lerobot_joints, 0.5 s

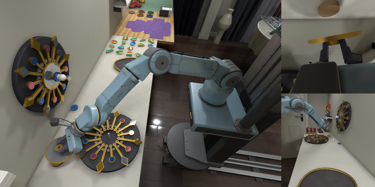R joints -19 68 26 62 66 -11 97, 764 430 897, 68 48 -56, -57 82 0, 28. Torso joints 525. Base. Camera 435 662 1514, 5 -68 -73, -99 -14 6
{"j1.pos": -18.8, "j2.pos": 67.9, "j3.pos": 26.3, "j4.pos": 62.1, "j5.pos": 65.9, "j6.pos": -11.5, "j7.pos": 97.2, "grip.pos": 38, "t1.pos": 524.6, "forward.pos": 0.0, "left.pos": 0.0, "turn_left.pos": 0.0}

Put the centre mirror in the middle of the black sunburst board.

{"j1.pos": -14.4, "j2.pos": 66.0, "j3.pos": 33.2, "j4.pos": 68.9, "j5.pos": 59.2, "j6.pos": -16.9, "j7.pos": 102.4, "grip.pos": 0, "t1.pos": 524.7, "forward.pos": -0.1, "left.pos": 0.0, "turn_left.pos": 0.0}
